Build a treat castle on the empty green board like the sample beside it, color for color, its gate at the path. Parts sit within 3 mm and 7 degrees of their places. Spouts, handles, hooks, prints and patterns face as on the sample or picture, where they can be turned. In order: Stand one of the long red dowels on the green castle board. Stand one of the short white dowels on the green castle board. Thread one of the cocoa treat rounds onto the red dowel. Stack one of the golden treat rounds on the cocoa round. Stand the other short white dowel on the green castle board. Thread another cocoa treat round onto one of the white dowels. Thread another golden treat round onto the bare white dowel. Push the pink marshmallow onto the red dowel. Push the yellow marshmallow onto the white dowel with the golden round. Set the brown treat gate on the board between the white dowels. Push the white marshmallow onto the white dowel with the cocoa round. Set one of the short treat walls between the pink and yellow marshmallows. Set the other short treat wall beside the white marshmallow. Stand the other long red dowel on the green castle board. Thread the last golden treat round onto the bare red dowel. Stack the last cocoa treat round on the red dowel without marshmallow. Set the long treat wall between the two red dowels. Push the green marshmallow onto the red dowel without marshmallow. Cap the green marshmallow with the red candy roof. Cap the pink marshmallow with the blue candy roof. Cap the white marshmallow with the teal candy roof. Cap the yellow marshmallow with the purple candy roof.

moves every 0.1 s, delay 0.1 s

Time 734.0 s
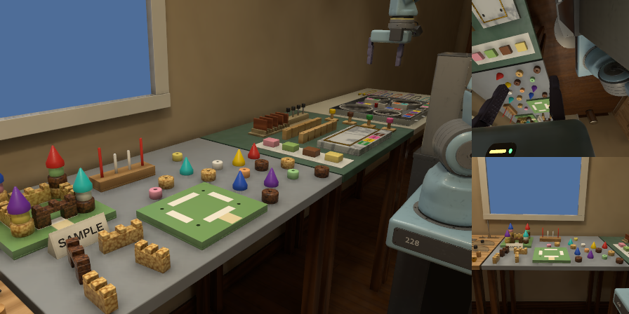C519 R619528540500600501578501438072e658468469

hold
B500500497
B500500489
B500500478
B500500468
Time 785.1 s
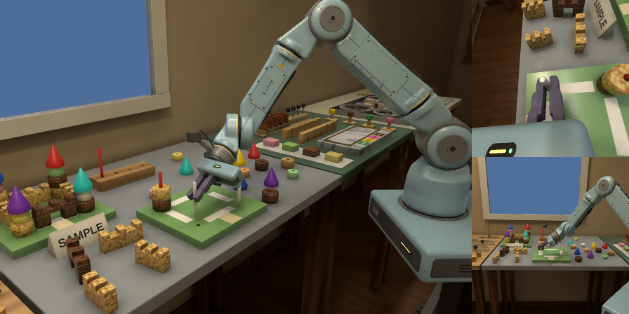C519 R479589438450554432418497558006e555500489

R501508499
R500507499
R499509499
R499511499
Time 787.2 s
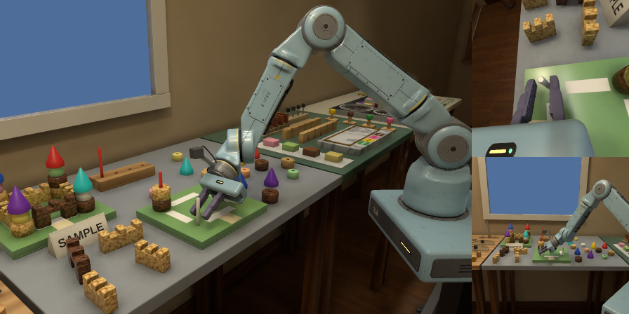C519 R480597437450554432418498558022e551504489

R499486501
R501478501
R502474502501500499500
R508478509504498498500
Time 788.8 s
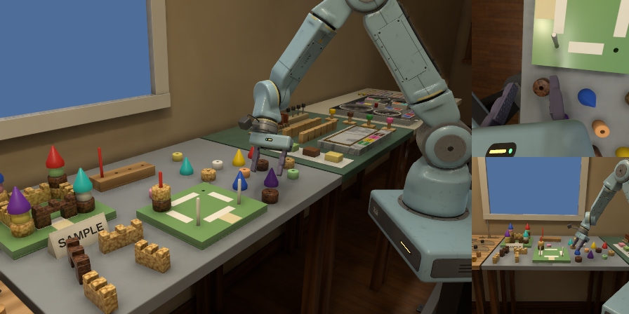C519 R516589478480585452408499538055e576482492

R504510505501499499500
hold
R500501500
hold
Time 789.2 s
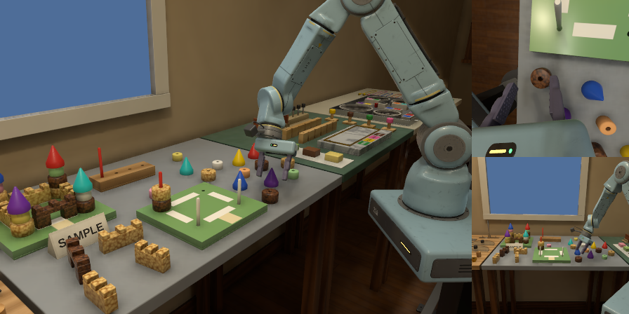C519 R518593482481587454407500537055e575483494

hold
hold
R500506500
R499514499
R499524499
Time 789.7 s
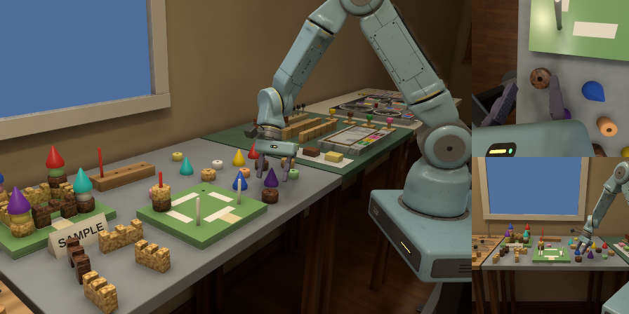C519 R518596481482587454407500537055e573485495

R499529499
R501526499
R502517499500500500483
R503508499
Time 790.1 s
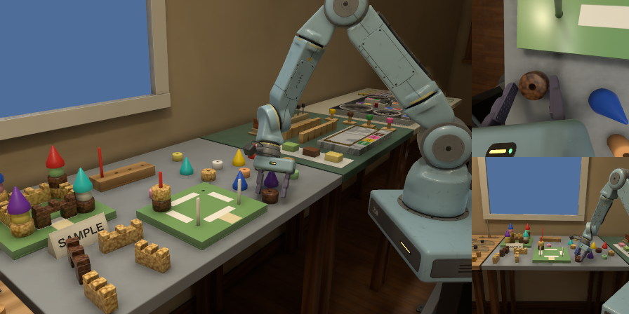C519 R518607481482587454407500537053e567491499

hold
hold
hold
hold
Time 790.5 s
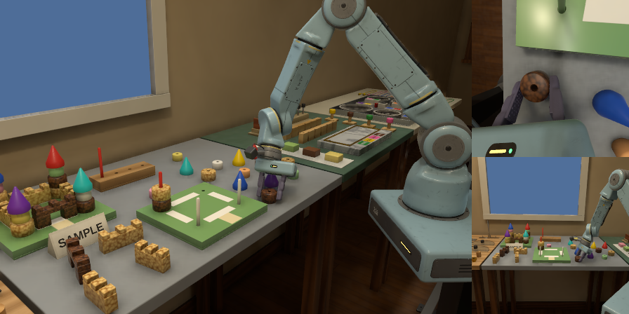C519 R519607481482587454407500537041e566491499

R499493499
R498485498500501500496
R492475494
R485466489500502501500
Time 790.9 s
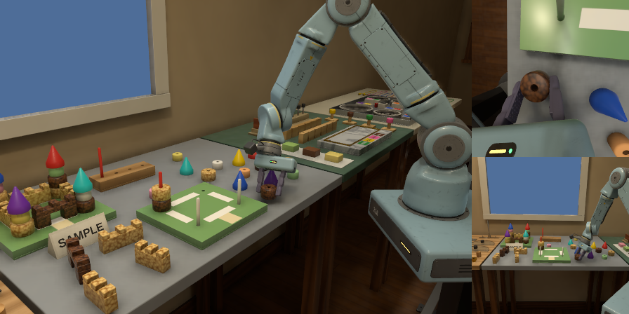C519 R518603480481587454407500537041e568489498

R480460486501502501500
R478459484501502501500
R480466486500502501500
R485475489500502501500
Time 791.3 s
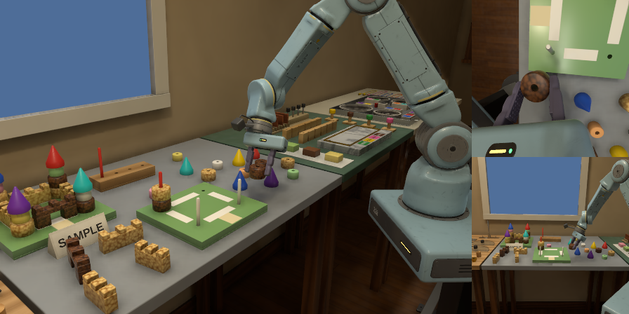C519 R509586474479587455408498540040e575482488

R490487493
R494496496
hold
hold
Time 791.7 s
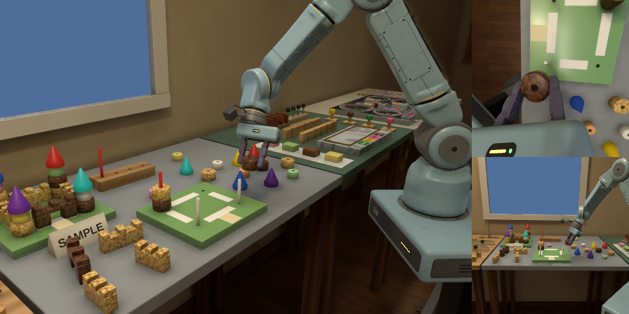C519 R506581471478587455409498541040e576481485

R500500500
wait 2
R496500497
R492501493
R487504489
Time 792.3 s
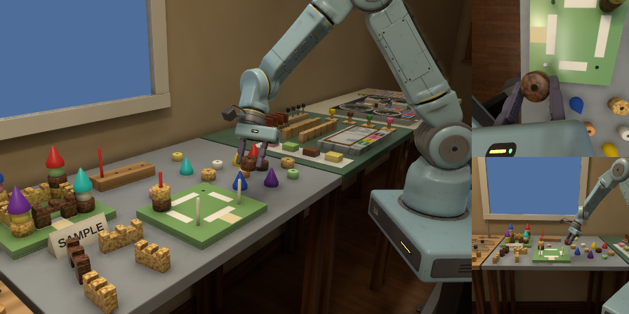C519 R504581470478587455409498541040e575482484

R485507487
R489508490
R496508495
R499507499
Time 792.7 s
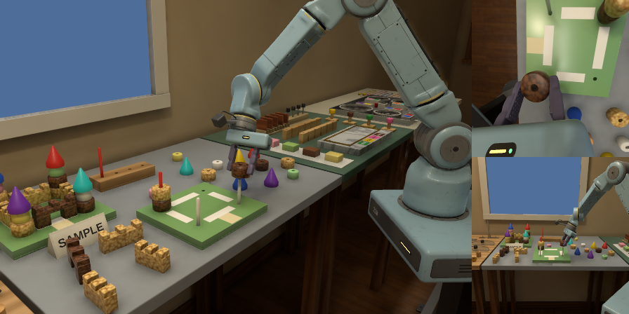C519 R499584466478587455409498541040e571485483

R499507500
R500510500e495504506
R500514500
R500519500
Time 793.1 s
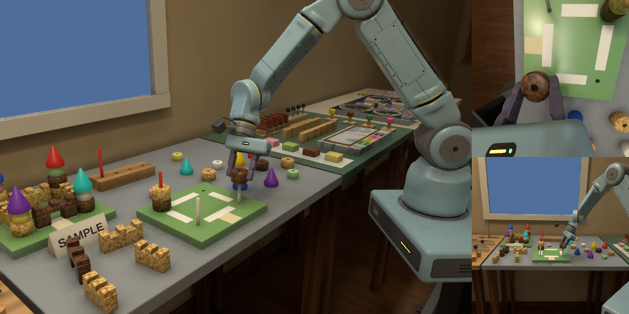C519 R499587466477587455409498541040e569486484

R500524500
R500526500
R500526500
R500523500
